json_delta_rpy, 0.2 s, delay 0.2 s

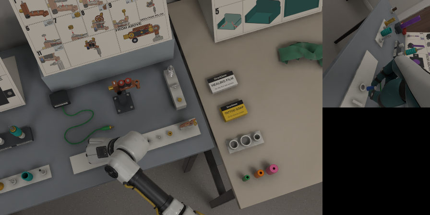R 501 -266 50, 25 -18 -95, 59 81 0, 0, tips 15 37 124, 17 56 125, 7 44 65, -10 41 57, -21 40 52. Base. Camera 200 -209 1327, 19 -22 -96, -75 -66 0

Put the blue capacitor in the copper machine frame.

{"arm": {"position": {"x": 8.4, "y": -28.6, "z": 34.8}, "rotation": {"roll": -0.2, "pitch": 0.1, "yaw": 0.8}, "middle": {"middle_x": 0.0, "middle_y": 1.1, "middle_z": -0.3}, "ring": {"ring_x": 0.5, "ring_y": 1.2, "ring_z": -1.1}, "little": {"little_x": -0.5, "little_y": 0.9, "little_z": -0.7}}}
